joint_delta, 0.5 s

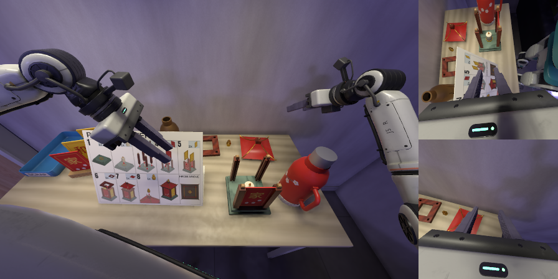R joints 62 19 -29 68 -136 74 -5, 743 -169 264, 64 31 -71, 43 -90 0, 60. L joints 84 86 -69 134 -70 72 -19, 349 221 279, 20 -46 -86, -92 -39 0, 34. Torso joints 395. Base. Camera 147 25 586, 67 22 -71, 31 -95 0

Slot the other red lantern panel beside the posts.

R500500500501499501501500 L533652464384581592258500 B500500500
